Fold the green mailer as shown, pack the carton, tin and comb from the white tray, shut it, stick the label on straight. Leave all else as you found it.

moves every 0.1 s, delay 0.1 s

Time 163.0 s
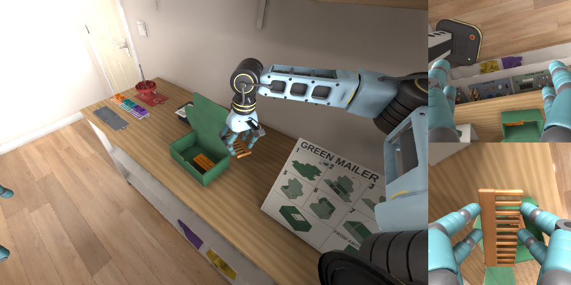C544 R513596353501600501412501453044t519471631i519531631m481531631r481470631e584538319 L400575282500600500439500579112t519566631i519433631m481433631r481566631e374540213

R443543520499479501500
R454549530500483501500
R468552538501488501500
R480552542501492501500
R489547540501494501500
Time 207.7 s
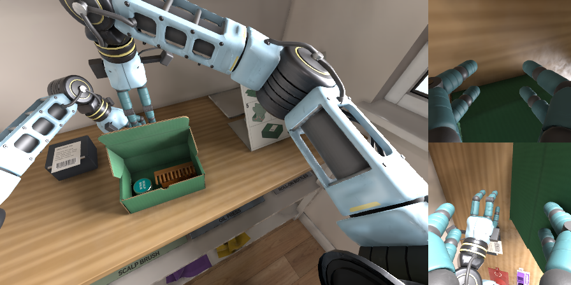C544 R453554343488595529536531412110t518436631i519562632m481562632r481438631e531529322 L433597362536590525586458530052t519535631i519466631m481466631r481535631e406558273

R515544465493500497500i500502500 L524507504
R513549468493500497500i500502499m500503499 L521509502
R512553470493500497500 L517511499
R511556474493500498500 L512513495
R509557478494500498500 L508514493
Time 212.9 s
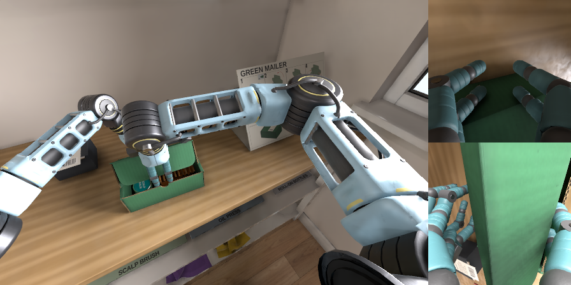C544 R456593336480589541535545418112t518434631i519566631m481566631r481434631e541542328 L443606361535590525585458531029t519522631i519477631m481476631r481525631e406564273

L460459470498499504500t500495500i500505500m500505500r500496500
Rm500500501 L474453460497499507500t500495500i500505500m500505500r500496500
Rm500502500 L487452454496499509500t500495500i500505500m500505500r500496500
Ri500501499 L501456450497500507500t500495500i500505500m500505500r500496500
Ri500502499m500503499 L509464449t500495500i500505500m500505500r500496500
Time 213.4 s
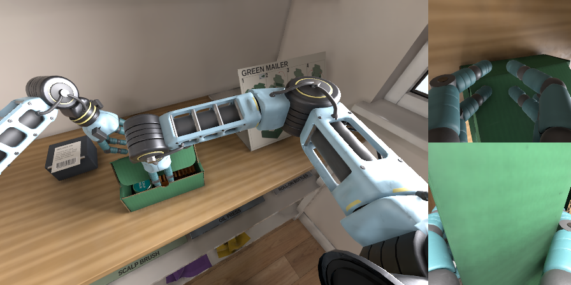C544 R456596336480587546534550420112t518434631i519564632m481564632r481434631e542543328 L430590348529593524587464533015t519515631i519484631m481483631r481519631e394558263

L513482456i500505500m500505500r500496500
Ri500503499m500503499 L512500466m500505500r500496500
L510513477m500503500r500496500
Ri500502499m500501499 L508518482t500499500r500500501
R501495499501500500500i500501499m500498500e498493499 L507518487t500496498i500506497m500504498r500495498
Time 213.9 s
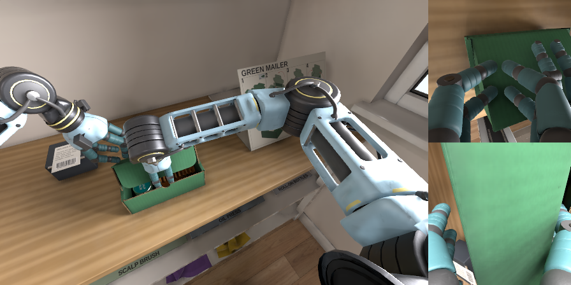C544 R456597336480587546534550421112t518434631i519566631m481569630r481434631e542543328 L434583332526594523588467534004t519510631i519490631m481491631r481514631e387557255

R502490497e499491499 L506515490t499500500i500501500m500498501r500496500
R503485494m500496502e500490499 L504510493t500501500i500499500
R504483492499501500500i500499500m500495502e500492499 L503507495m500495503r500499501
R506484487496501499500m500494502e502495500 L502505496
R508485482493500497500 L502506496m500494502
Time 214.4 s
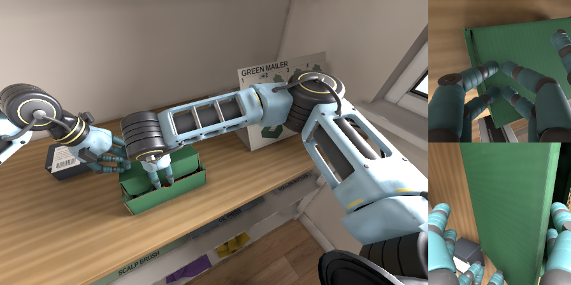C544 R457593334480586547534551421112t518434631i519566631m481569630r481434631e542540327 L435589328526594522588467534002t519509631i519491631m481493630r481510631e385559252

R508482481490500496500m500495502 L503510495m500494502
R509478486487500495500i500500501m500497502 L503514494m500494502
R515478502483500495500m500500501 L503517492m500494502
R523480521481499496500m500502500 L504517490
R530483534480499497500m500502499 L504517490m500494503
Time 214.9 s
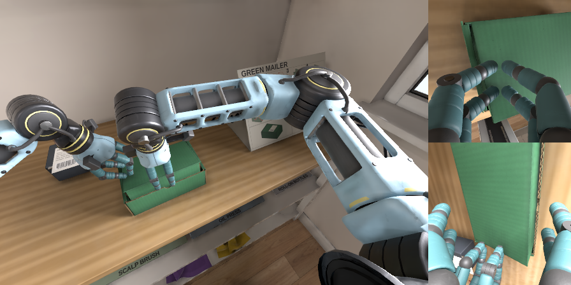C544 R461586329485593533537536414112t518434631i519567631m481564632r481434631e543538327 L436593327526594522588467534003t519510631i519490631m481492630r481510631e385561250

R533486540480499498500 L504517492m500494502
R534491541483499499500 L503515495m500495502
R534496540486499500500 L502511497
R532501538489499500500 L501505498
R530503536491500501500 L502499499
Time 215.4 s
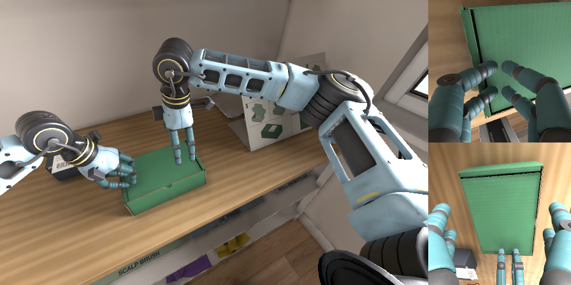C544 R473581344488599507539511409112t518434631i519566631m481566631r481434631e554540328 L437599324526594522588467534003t519510631i519490631m481491630r481510631e384564248

R526505531492500501500 L503487499
R522504525494500501500 L502477500m500493503
R515502515496500500500 L501477499m500497501
R508500507 Lm500502499
Lm500504498
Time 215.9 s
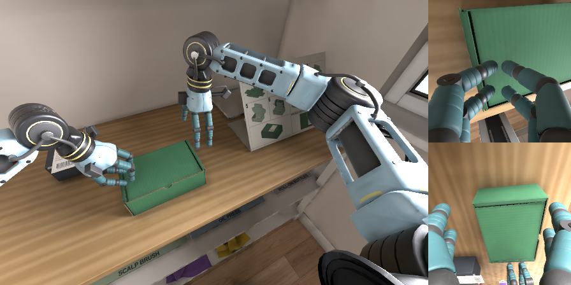C544 R483582357487599495539500408112t518434631i519566631m481566631r481434631e559543328 L437594324526594522588467534003t519510631i519490631m481486633r481510631e384562248

L500498499
hold
Lm500501500
R500500499t500512500i500488500m500488500r500513501 L494497500503492499500t500513500i500488500m500488500r500512500
R499501500500499500500 L482494502508478496500t500517500i500483500m500484500r500516500
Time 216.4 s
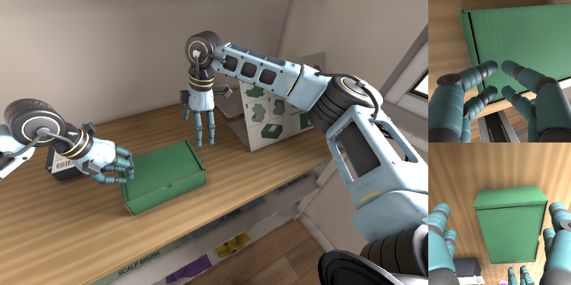C544 R484582357487599494539500408112t518435631i519566631m481566631r481434631e559543328 L437593324526594522588467534004t519510631i519490631m481490631r481510631e384561249

R499503501500498500500t500511500m500489500r500512500 L471491503513466493500
R498503501500497500500t500510499i500491499m500489499r500510499 L464490503516459491500
R498503501t500511499i500490499m500489499r500510499 L462490503517456490500r500504500
R499503501501498500500t500511500i500490500m500489500r500511500 L463491503518456490500
R500503501501498500500t500512500i500489500m500488500r500512500 L464493503518455490500
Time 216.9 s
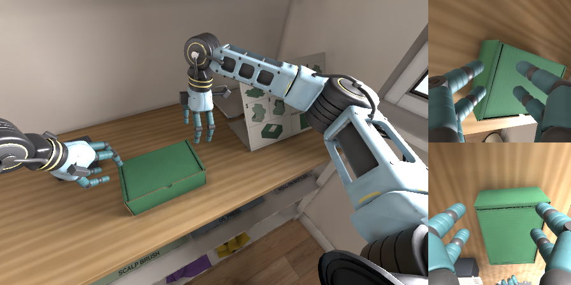C544 R483583358487599494542500409078t518454631i519549631m481547631r481453631e558543328 L424589326516584551557450565037t519526631i519473631m481474631r481526631e378562236

R500503501500497500500t500513500i500488500m500487500r500512500 L464497503518456490500
R500503501t500512500i500489500m500488500r500512500 L464501502517455490500
R499503501500498500500t500512500i500489500m500488500r500512500 L463505502517455490500
R499502501500498500500t500512500i500488500m500488500r500512500 L463508501517455490500
R499502501500498500500t500512500i500488500m500488500r500512500 L464510501517456491500
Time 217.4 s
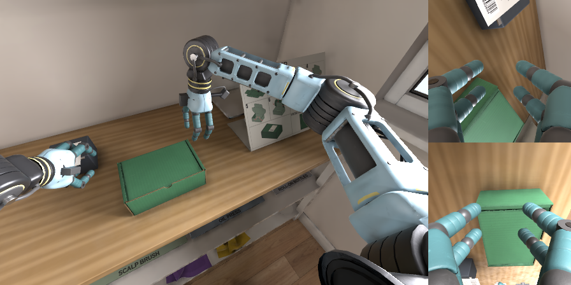C544 R482585359488599493545500411045t518473631i519533631m481530631r481470631e557544328 L408589328486568572503428569037t519527631i519473631m481474631r481526631e376564224

R500502501500498500500t500512500i500487500m500488500r500513500 L462513499515464493500
R500502501501498500500t500511500i500487500m500488500r500513500 L459518498509477496500
R500502501501498500500t500505500i500487500m500489500r500511500 L464518497
Rt500504500i500494500m500495500r500506500 L477513497
Ri500494500m500495500r500504500
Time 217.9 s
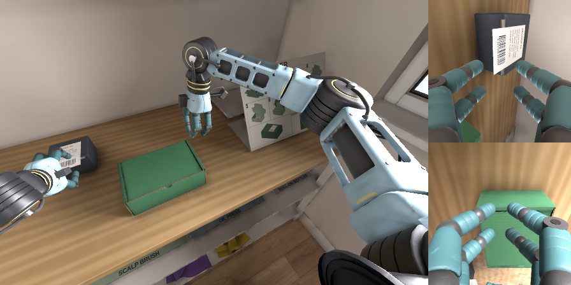C544 R482586360488599494548500412012t518488631i519515632m481514631r481487631e556544328 L391595328463559572473419552037t519527631i519473631m481474631r481526631e377568221

Rt500507497i500491496m500492496r500509496
Rt500501499i500498499m500499499r500502499
Rt500499500i500499500m500500501
Rm500502502 L501499499
Rt500499501r500498501
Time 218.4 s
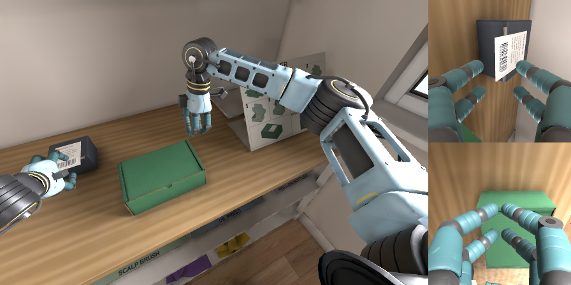C544 R482586360488599494548500412004t518490630i519510631m481510631r481491630e556544328 L390596327462559571473419552037t519527631i519473631m481474631r481526631e376567219

hold
L502499499
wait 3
L496506506t500495500i500504500m500505500r500495500
L490513512
L487517516i500504500m500505500r500495500
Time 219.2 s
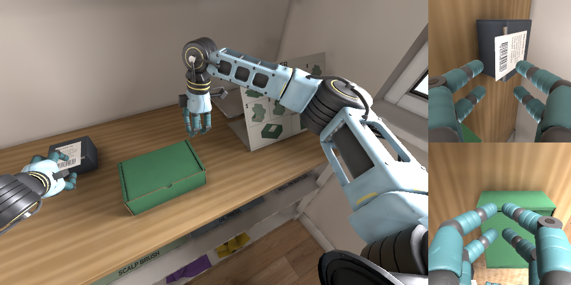C544 R482586360488599494548500412005t518490631i519510631m481511631r481490631e556544328 L390597328462559572473419552036t519526631i519474631m481474631r481526631e376568220

L487515517t500499500i500501500m500501500r500498500
L489512517t500493498i500511497m500511497r500489496
L491508516t500499500i500502500m500501500r500499500
L495504511t500494499i500509498m500509498r500490498
Lt500502501i500497501m500496501r500504501
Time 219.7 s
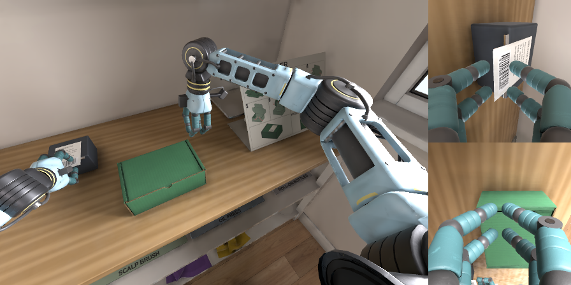C544 R482586360488599494548500412005t518490631i519510631m481511631r481490631e556544328 L384603335463559571473419553020t519518630i519482630m481483630r481517630e378571224

L500500501t500502501i500497501r500504501
hold
hold
Lt500501500
Lt500495500i500504500m500504500r500495500
L500499498r500495500
